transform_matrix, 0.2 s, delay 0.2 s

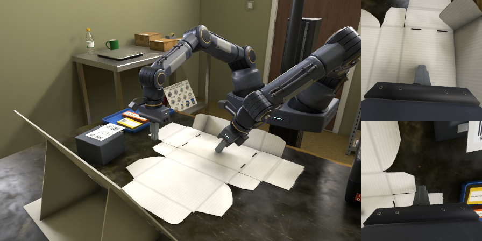R 671 -212 29, 0 0 -100, 2 -100 1, 0. L 583 12 18, 1 -54 -84, -100 0 -1, 0. Base. Camera 1314 444 515, -70 -58 -42, -63 77 -1
right matrix: 1.000 0.023 0.003 0.671 0.023 -1.000 -0.005 -0.212 0.003 0.005 -1.000 0.029; gripper: 0.000
left matrix: -0.002 -1.000 0.013 0.583 -0.844 -0.005 -0.537 0.012 0.537 -0.012 -0.844 0.018; gripper: 0.000
base: 0.000 0.000 0.000

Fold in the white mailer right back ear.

right matrix: 1.000 0.024 0.002 0.670 0.024 -1.000 -0.005 -0.203 0.002 0.005 -1.000 0.010
left matrix: 0.002 -1.000 -0.001 0.580 -0.846 -0.001 -0.533 0.011 0.533 0.002 -0.846 0.011
